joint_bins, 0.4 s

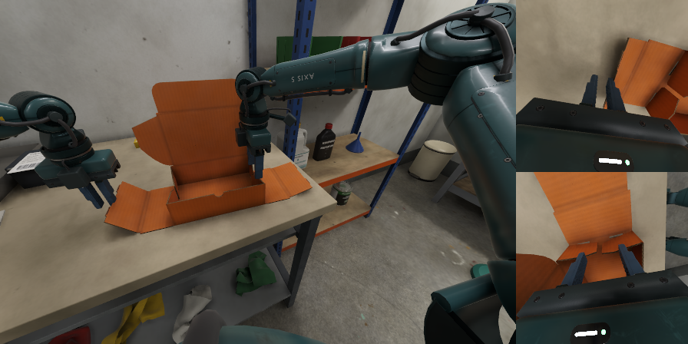R joints 121 20 -122 82 -57 77 -44, 512 -108 929, 1 0 -100, -100 -6 -1, 58. L joints 119 45 -120 94 -71 82 -134, 489 259 907, 1 1 -100, 8 -100 -1, 17. Torso joints 271. Base. Camera 110 -19 1215, 78 -19 -59, -24 -97 0

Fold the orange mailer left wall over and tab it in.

128 128 128 129 128 128 128 140 127 104 130 123 137 123 144 46 128 128 128 128
